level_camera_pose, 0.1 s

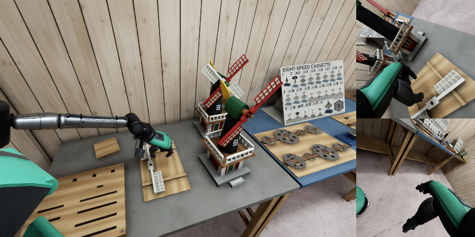R 446 675 -208, 0 100 1, 48 -1 88, 96, tips 15 -12 123, 21 106 124, 4 106 125, -13 107 122, -28 104 102. L -77 519 462, -16 97 18, -97 -12 -19, 27, tips 15 -18 124, 15 -76 125, 6 -44 74, -10 -40 66, -22 -39 59. Base. Head 29 34. Camera 1466, 0 57 82, 100 1 0
R612669198500600501548499588096t500500500i500500500m500500500r500500500l500500500 L481630366484597518403488481027t500500500i500500500m500500500r500500500l500500500 B500500500 E500500

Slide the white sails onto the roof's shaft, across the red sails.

L472637372493600507403495476026t500499500l501499499
